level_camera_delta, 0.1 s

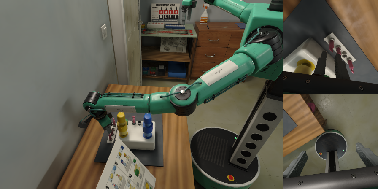R 280 288 1133, 0 100 0, 48 0 88, 110. L -186 663 561, 15 98 11, -58 0 82, 19. Base. Camera 764, -1 62 79, 100 2 0

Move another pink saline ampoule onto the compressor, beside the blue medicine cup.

R500500500500500500500 L500502500500500500500 B500500500
